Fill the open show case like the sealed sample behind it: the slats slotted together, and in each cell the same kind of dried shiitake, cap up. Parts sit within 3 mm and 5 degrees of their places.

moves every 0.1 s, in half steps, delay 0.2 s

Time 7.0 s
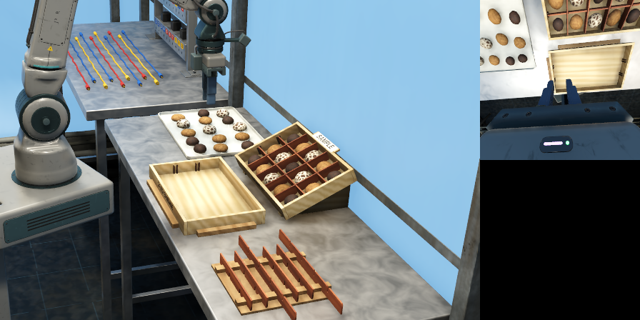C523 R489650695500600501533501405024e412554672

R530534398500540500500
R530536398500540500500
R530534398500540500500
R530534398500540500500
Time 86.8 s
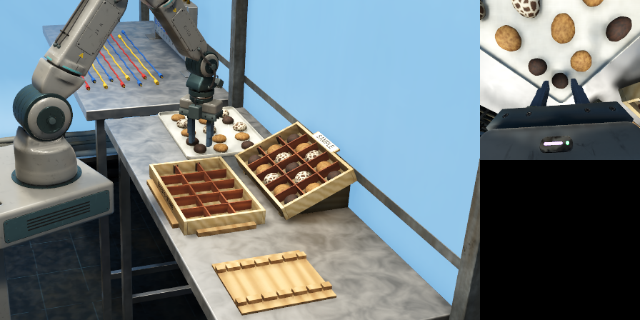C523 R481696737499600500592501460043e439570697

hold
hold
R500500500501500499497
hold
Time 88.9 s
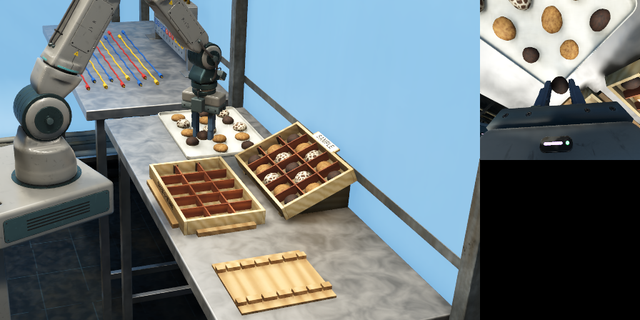C523 R484686728500600501592500460034e435565690

R538502392499500499500
R538500392
R536502390
R535502392
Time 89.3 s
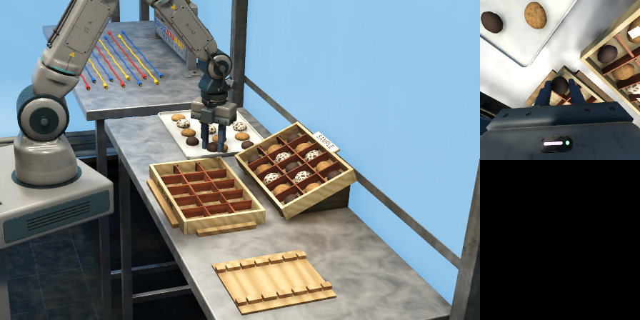C523 R492686705500600501592500460034e436564680

R536502393
R536500393
R538500392
R538500392
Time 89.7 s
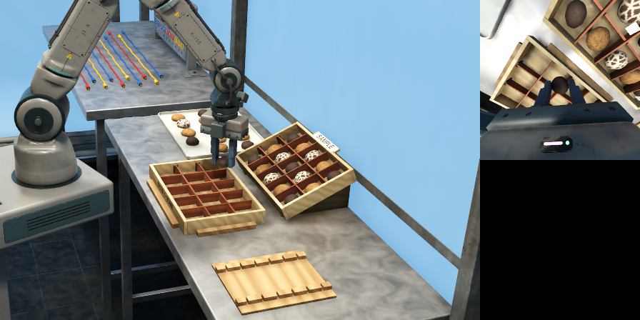C523 R499686683500600501592500460034e439564671

R536502393
R536506393
R535510397
R528518418
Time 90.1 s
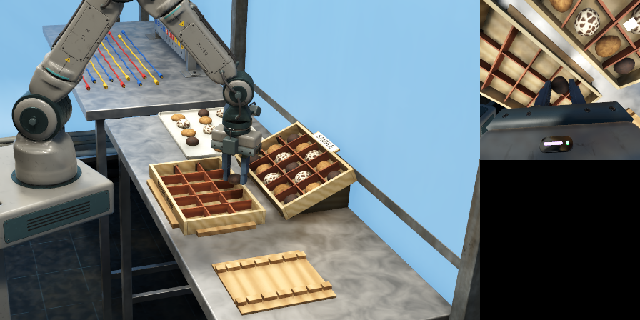C523 R507686660500600501592500460034e443566662

R518522444
R510516471497500500500
hold
hold
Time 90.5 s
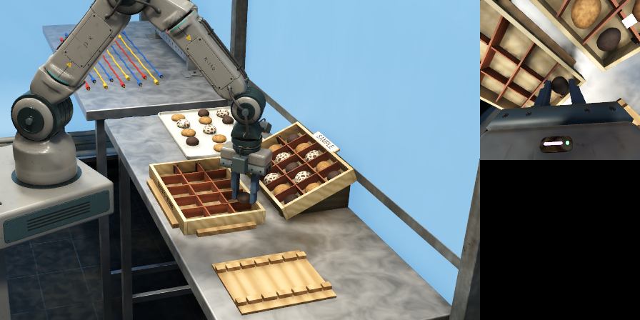C523 R513690645500600501592500460034e449571654

hold
hold
hold
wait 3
R499504501
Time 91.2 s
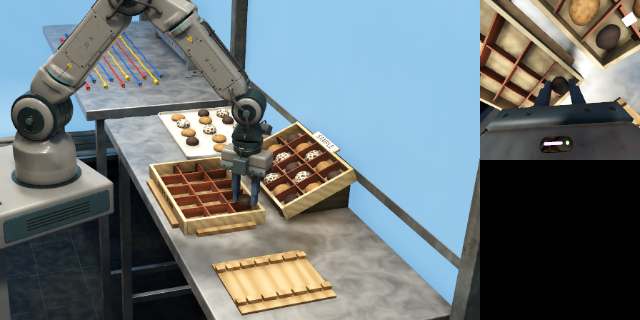C523 R513690644500600500592500460034e450571654

R499510501
R499518501
R500524500
R500526500
R500526500
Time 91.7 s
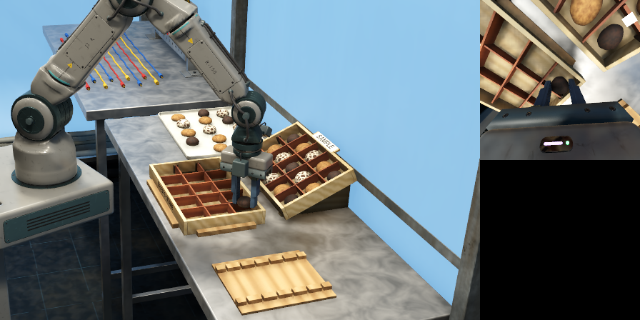C523 R513692645500600500592500460034e451572654

R500522500
R500516500
R500508500
R500504500
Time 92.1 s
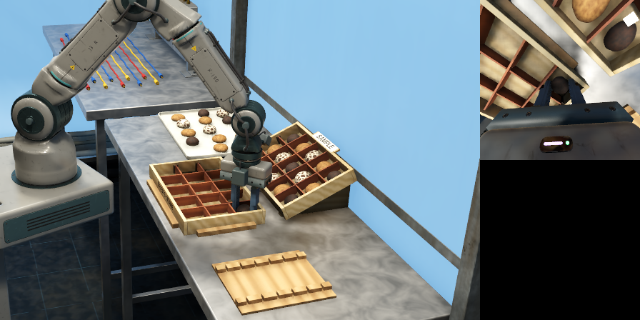C523 R513698645500600500592500460034e453574653

hold
hold
hold
R500500500500500500510
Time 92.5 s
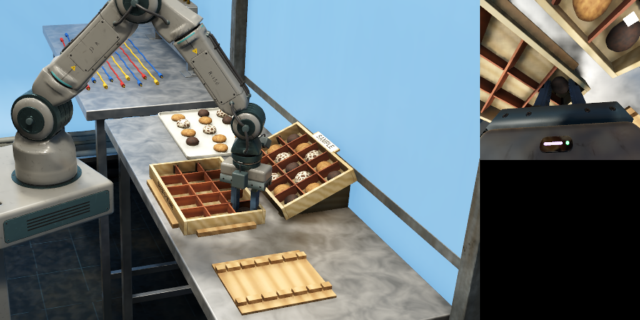C523 R513699645500600500592500460034e454575653

R500500500500500500504
hold
hold
hold
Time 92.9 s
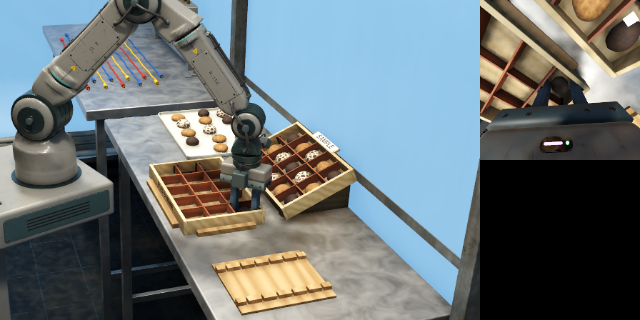C523 R513699644500600500592500460038e454575653

hold
R499482501
R499464501
R500446500
R499440504
R493444534
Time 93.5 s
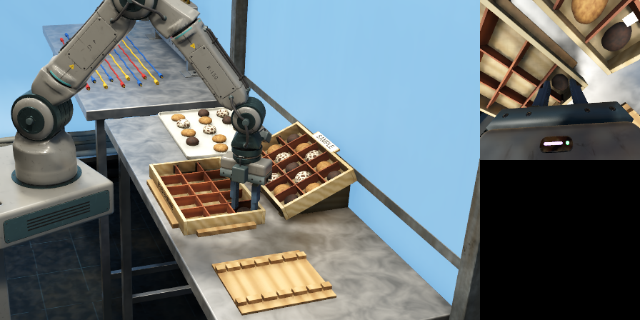C523 R512694645500600500592500460038e452573654

R487454569
R483476597
R482492607500500500511
R481502612
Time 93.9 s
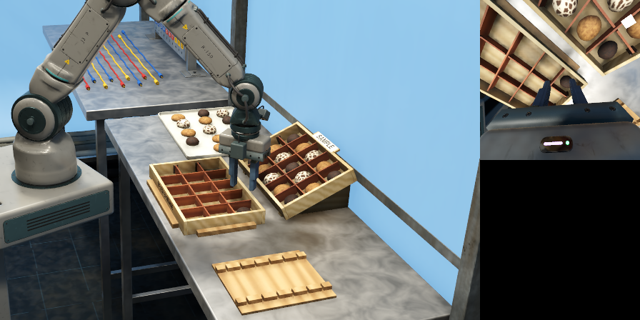C523 R511683654500600500592500460038e445568658

R481502614
R480502616
R481502614
R480502613503500500500
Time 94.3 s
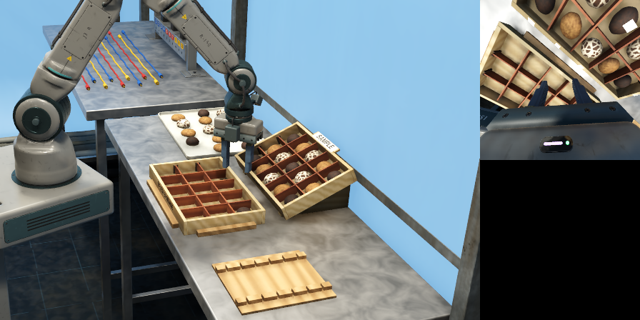C523 R507684678500600499592500460049e442566667

R480502613
R480502613
R480502613
R480502613
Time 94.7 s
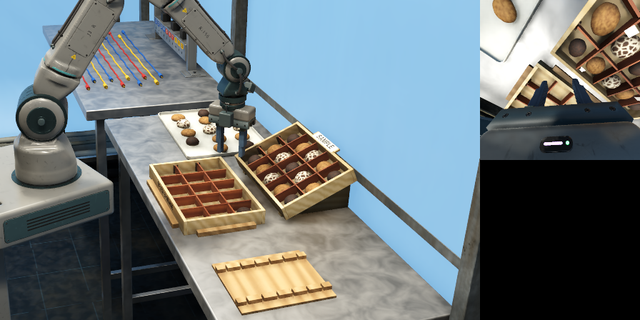C523 R502684701500600500592500460049e441566677

R480504613
R481508612
R481514606
R485524583
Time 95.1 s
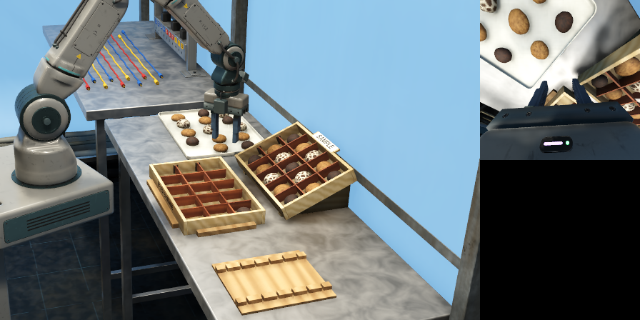C523 R498685725500600500592500460049e442568687

R490532556
R496522526
R499508510
hold
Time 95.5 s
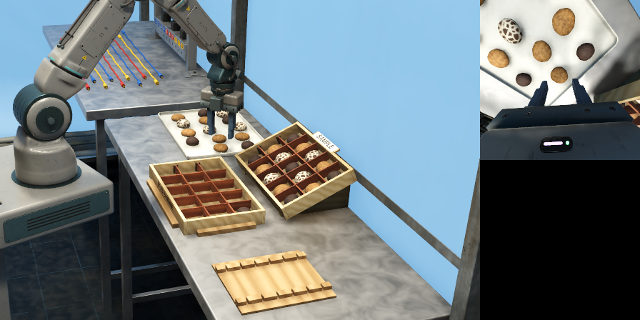C523 R495690741500600500592500460049e444573697

hold
hold
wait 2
R501514499
R501530496
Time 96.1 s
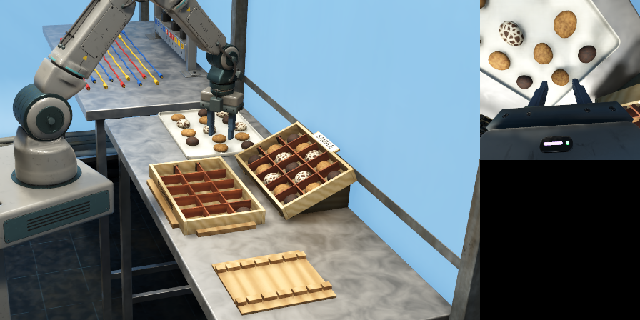C523 R495690741500600500592500460049e444574698

R501540496
R501538499
R501528501
R499516501
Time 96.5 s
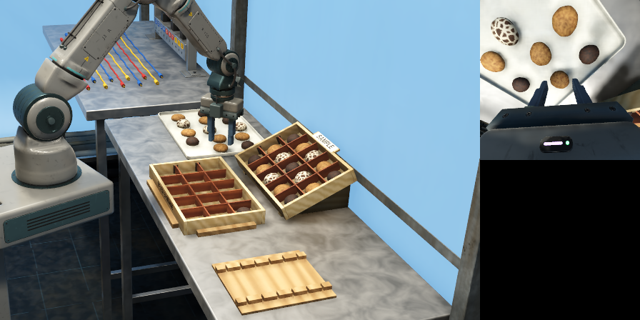C523 R495695741500600500592500460049e446576699

hold
R500502500
hold
R500500500500500500497
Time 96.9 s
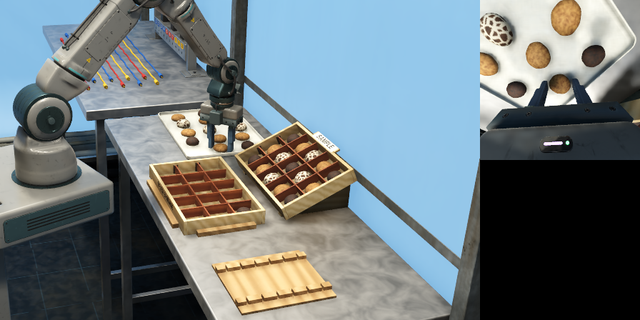C523 R495699741500600500592500460049e448578701

R500498500500500500496
R500498500500500500497
R500500500
R500500500500500500497
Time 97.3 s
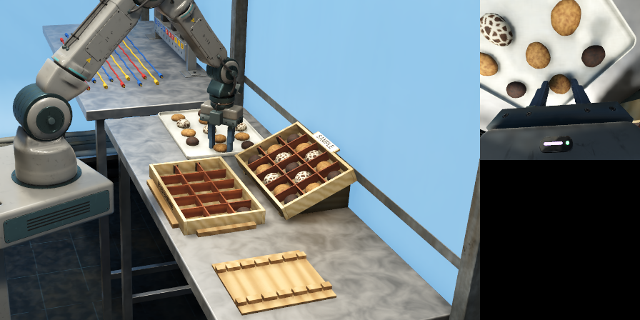C523 R495700741500600500592500460045e448578701

hold
hold
R500500500500500500497
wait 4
R500486500
R500470500
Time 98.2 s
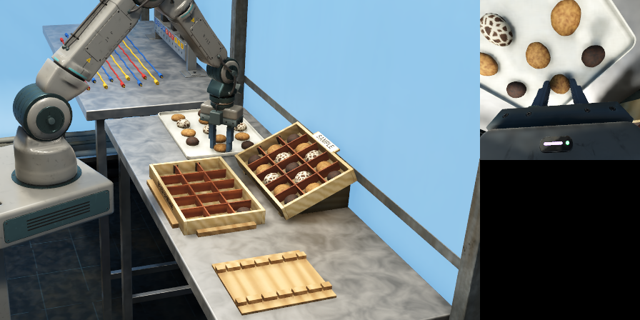C523 R495700741500600500592500460039e448578701

R500456500
R500450494
R501450469
R501456436
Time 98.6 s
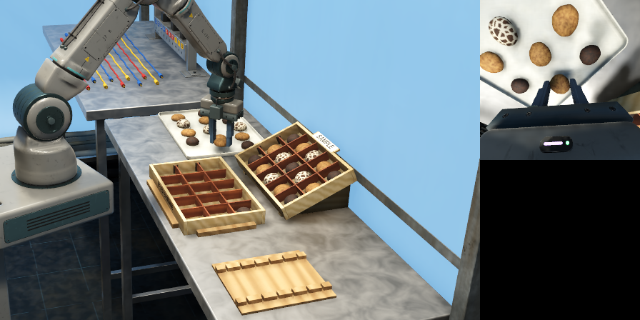C523 R495694741500600500592500460039e446575699

R503474409
R503492398
R504502394499502501500
R504502394
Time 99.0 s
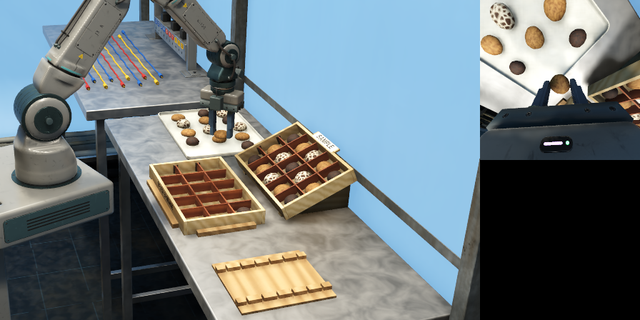C523 R496685729500600500592500460039e441569691

R504502394
R504502394
R504500394
R504500394500502500500
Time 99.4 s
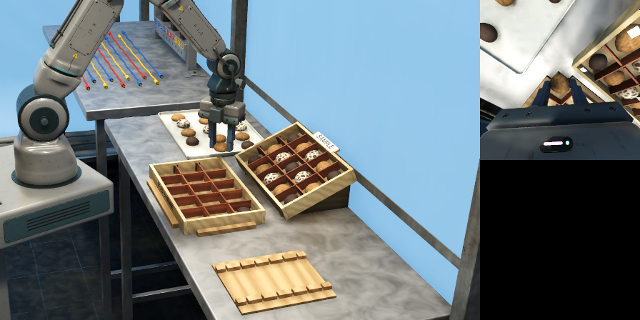C523 R496686707500600500591500459039e440565681

R503500395
R502500392
R502502392
R504502394
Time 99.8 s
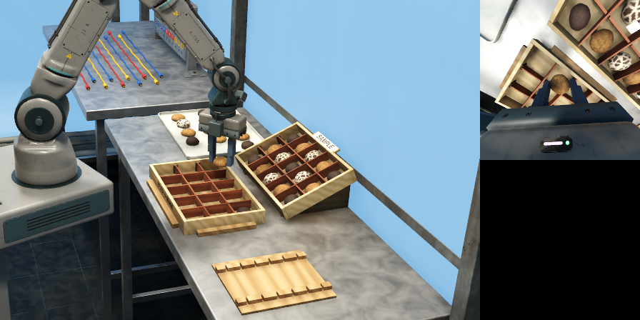C523 R497686685500600501591500458039e438563671

R503500395
R503500395499502499500
R503506395
R504512399
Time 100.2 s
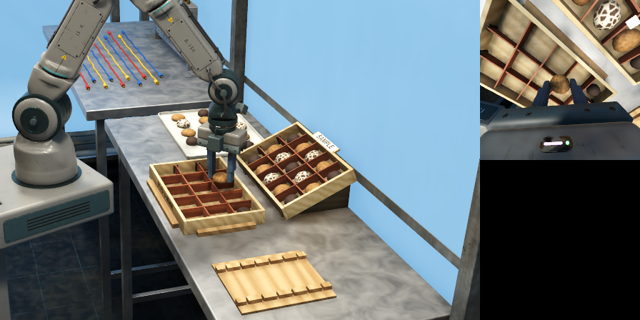C523 R498686663500600501591501459039e438563662

R504518420
R501520445
R500516473
hold
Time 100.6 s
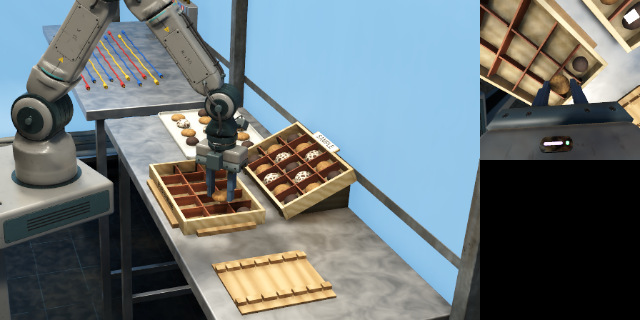C523 R499688642500600501591500458039e440565654

R500500500
hold
hold
hold
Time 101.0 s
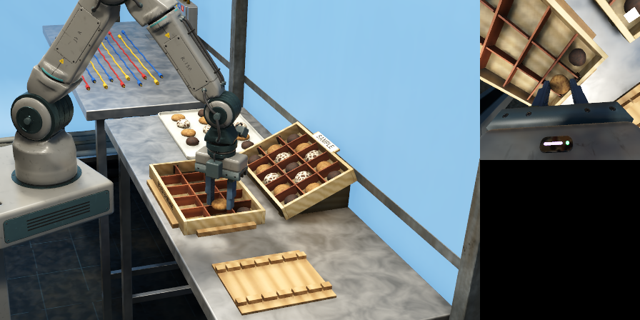C523 R499690639500600500591500458039e441566652

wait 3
R500502500500500500497
R500506500
R500510500
R500510500
R500510500
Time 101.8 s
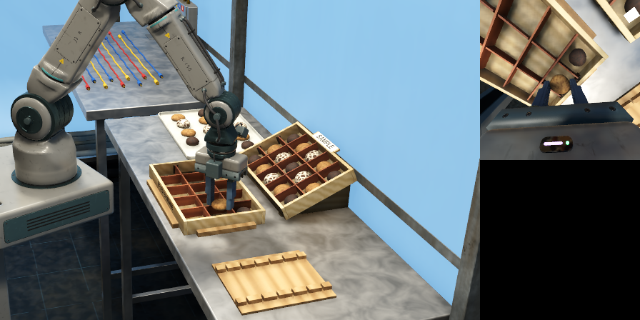C523 R499691639500600500591500458039e442566652

R500510500
R500510500
R500510500
R500510500
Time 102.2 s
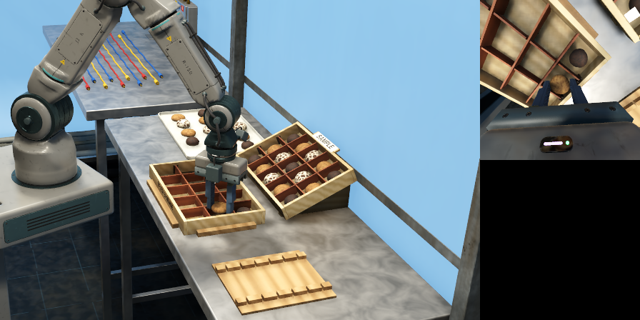C523 R499693639500600500591500458039e443567652

R500510500
R500512500
R499512501
R499510501
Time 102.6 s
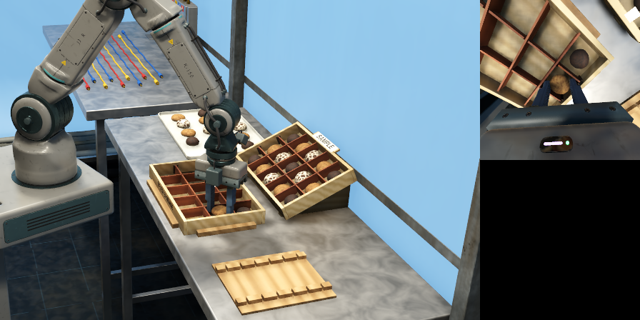C523 R499695639500600500591500458039e444568651

R500508500
R500510500
R500510500
R500508500
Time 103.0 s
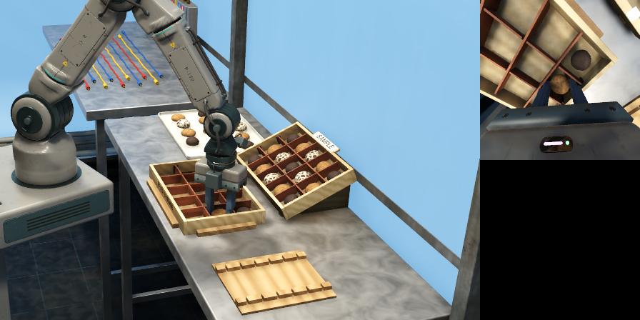C523 R498698639500600500591500458039e446569651

hold
R500502500
hold
hold
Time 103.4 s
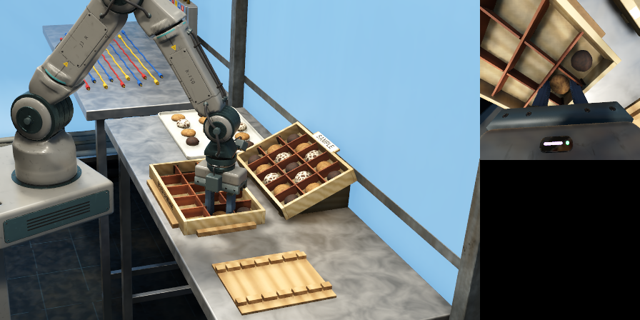C523 R499699639500600500591500458039e447570651

R500502500500500500504
hold
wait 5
R500492500
R500484500
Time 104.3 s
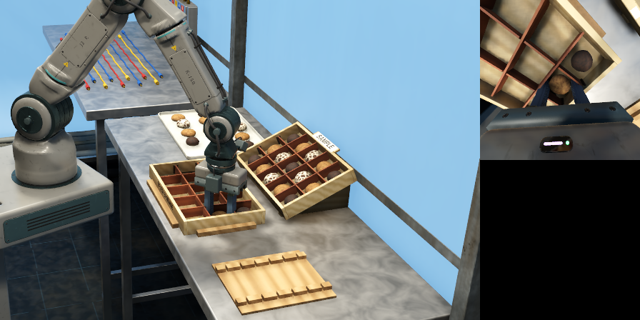C523 R499699639500600500591500458043e447570651

R500484500
R500490500
R500494500
hold
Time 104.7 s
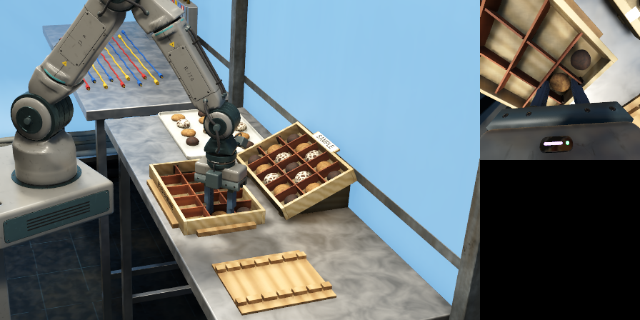C523 R499697639500600500591500458043e445569651

hold
R500500500500500500497
hold
hold
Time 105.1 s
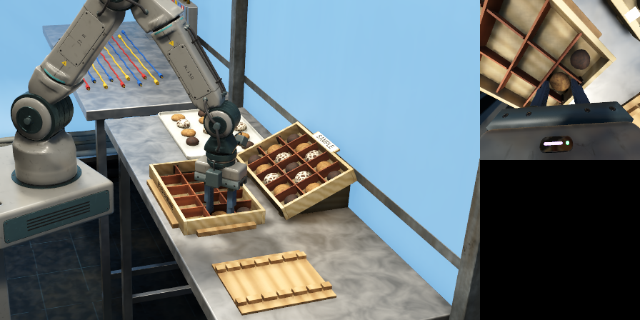C523 R499696639500600500591500458041e445568651

hold
R500488500
R500476500
R500462500
R497456506
R492456536
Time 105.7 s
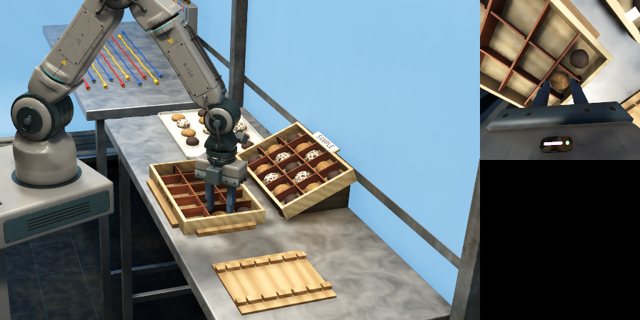C523 R499694639500600500591500458040e443567652

R486462570
R480478597
R476494608499500501503
R475504612
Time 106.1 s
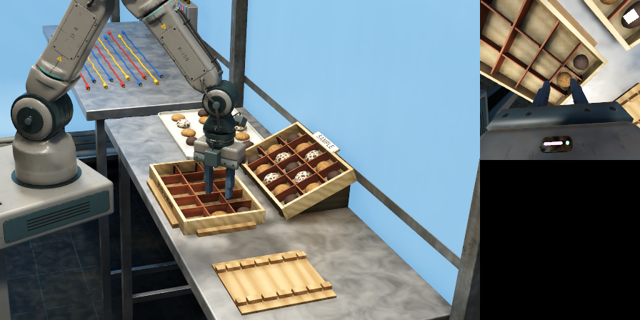C523 R497685646501600500591500458040e436563656

R477504613501498501500
R475504615
R475504615
R475504615
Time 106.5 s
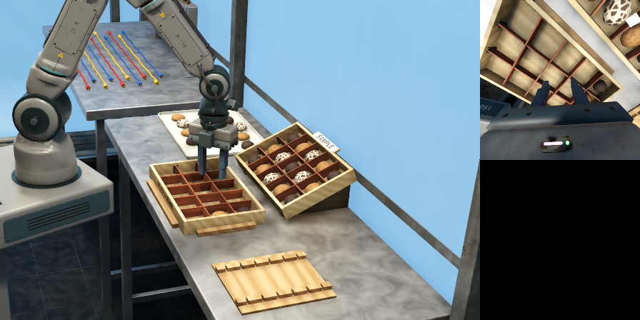C523 R492685669500600500591500458043e433561665

R477504613
R477504613
R477504613501498499500
R475504615
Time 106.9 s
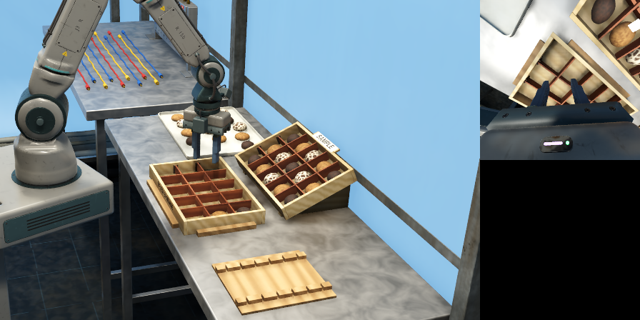C523 R487685693500600500591500458043e432561674

R474504613
R475504612501500501500
R475504612
R477504613501498501500
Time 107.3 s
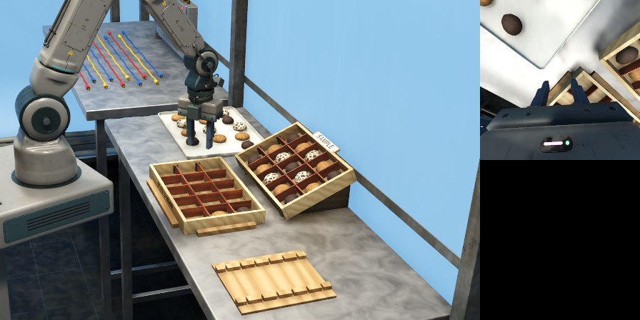C523 R482686717501600500591499459043e432562684

R477508610
R482516589
R487518563
R493512532
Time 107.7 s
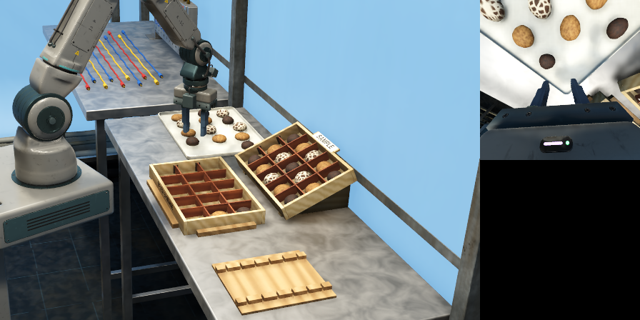C523 R476687740500600500592500460043e434566695

hold
hold
hold
R500500500
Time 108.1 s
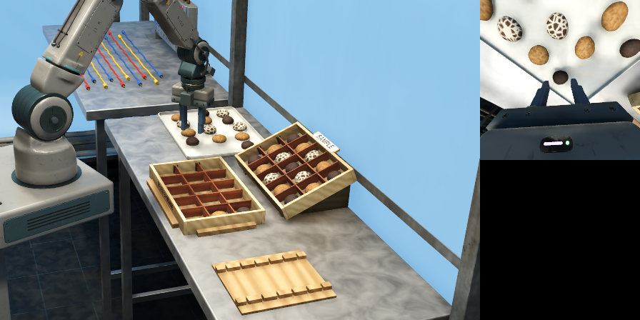C523 R475690749500600500592500460043e435569701

hold
hold
R500516500
R500532500
R501542501
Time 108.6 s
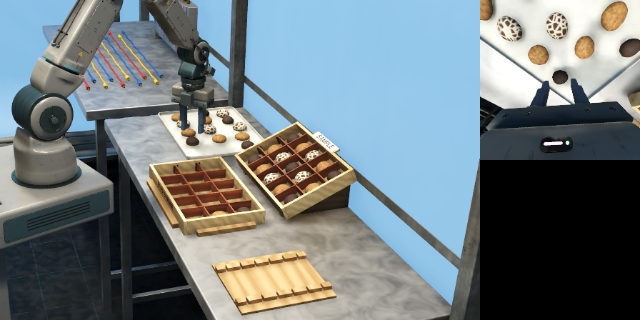C523 R475690749500600500592500460043e435569701

R501538501
R500526500
R499514499
R500506500
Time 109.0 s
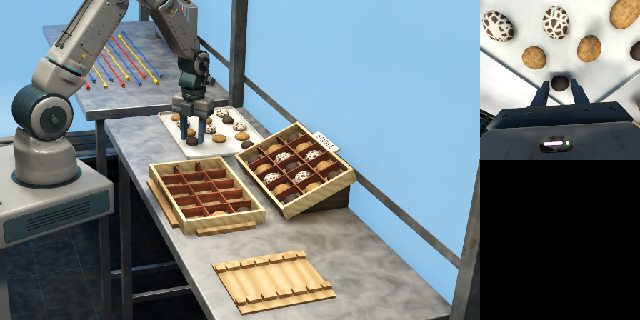C523 R475698749500600500592500460043e438573704

hold
R500500500
R499500499500500500497
hold
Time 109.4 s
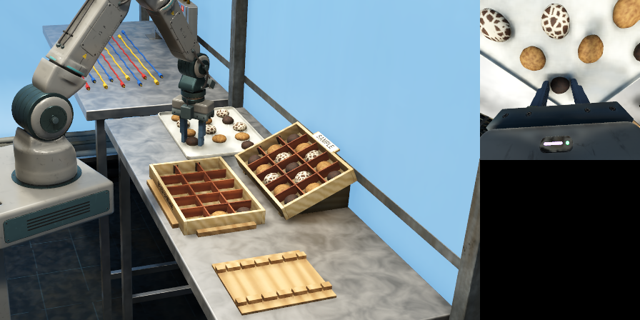C523 R475700749500600500592500460043e439573705

R500500500500500500497
hold
R500500500500500500497
hold
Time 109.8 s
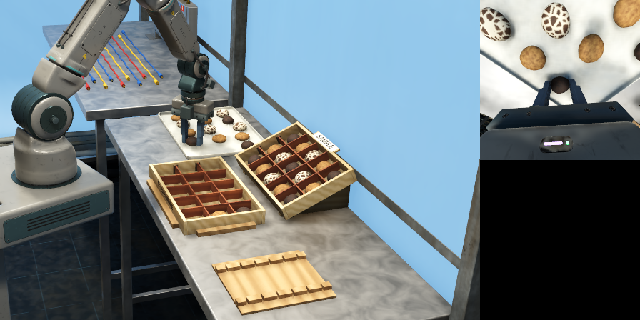C523 R475700749500600500592500460036e439573705

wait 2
R500486500
R500470500
R500454500
R500448494
